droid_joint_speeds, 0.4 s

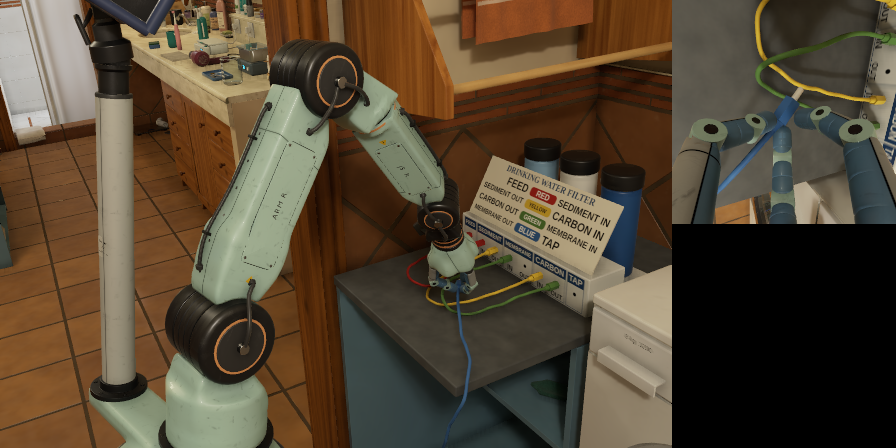R joints 5 16 117 52 14 -13, 513 -3 815, 45 14 -88, 70 -67 25, 13, tips 0 -16 145, 17 10 147, -7 2 148. Torso joints 137. Base. Camera -432 -716 1487, 60 69 -41, 73 -68 -7

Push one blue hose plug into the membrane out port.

[-0.32, 0.00, 0.16, 0.28, -0.87, 0.80, 0.94, 0.000, 0.000, 0.000, 0.000, 0.000, 0.000, 0.000, 0.000, 0.000, 0.000, 0.000, 0.000, 0.000]
